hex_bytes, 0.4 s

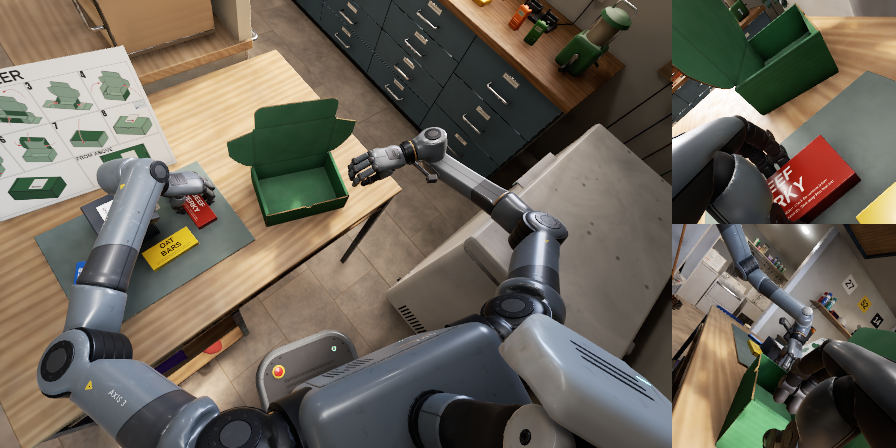R 219 746 483, -51 84 -16, -80 -54 -26, 26, tips 17 25 123, 25 68 124, 6 68 125, -14 68 121. L -220 822 404, 0 100 0, -81 0 -59, 50, tips 17 -11 123, 26 -78 124, 6 -76 124, -15 -75 121. Base. Camera 1645, 18 89 41, 98 -20 0

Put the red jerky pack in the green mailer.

800800800800800800BA48008008008008008008008008008008008007F97FB50A800800800A4D8008008007FD8127F98008217FA80080D808800800800
